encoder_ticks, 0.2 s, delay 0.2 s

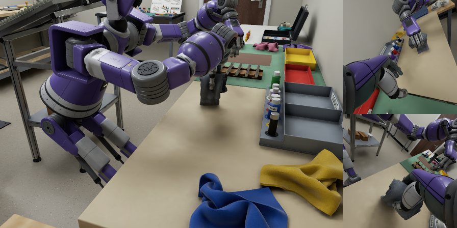R joints 117 26 -69 93 108 -80 -42, 477 27 88, 0 0 -100, -31 95 -1, 32, tips 15 22 125, 21 69 125, 4 69 125, -13 64 122. L joints 101 64 -36 100 100 -90 -21, 505 278 152, 0 0 -100, -57 82 0, 42, tips 15 -18 124, 24 -75 125, 6 -76 125, -10 -40 66. Torso joints 299. Base. Camera 665 -950 455, -30 84 -45, 94 33 0
3380,2340,1261,3102,3280,1135,1574,32,15,22,125,21,69,125,4,69,125,-13,64,122,3202,2779,1641,3191,3184,1023,1813,42,15,-18,124,24,-75,125,6,-76,125,-10,-40,66,299,0,0,2048

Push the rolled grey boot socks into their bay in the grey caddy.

3443,2332,1260,3073,3287,1144,1662,30,15,24,124,21,69,125,4,69,125,-12,64,121,3204,2778,1642,3190,3184,1021,1813,42,15,-18,124,24,-75,125,6,-76,125,-10,-41,66,298,0,0,2048
